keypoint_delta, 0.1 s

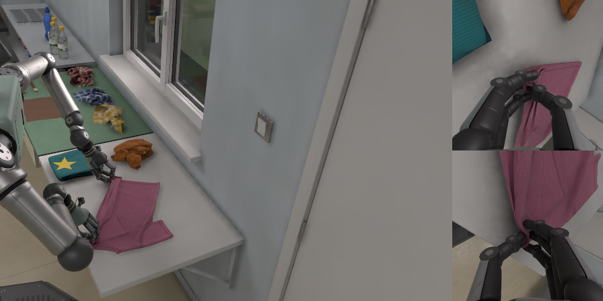R -354 1255 1208, 53 85 1, 85 -53 3, 3, tips 0 -12 144, 23 2 145, 0 8 148, -23 -4 145. L -368 1256 1574, 53 85 2, 85 -53 4, 0, tips 0 6 143, 23 8 140, 0 -11 148, -23 2 144. Base. Camera 2049, 7 55 83, 99 -12 0

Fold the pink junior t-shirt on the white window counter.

R500500500504498499496503499t500499498i500512501m500505498r500514501 L500500500500500501500500501t500506499i500479505m500498497r500485501
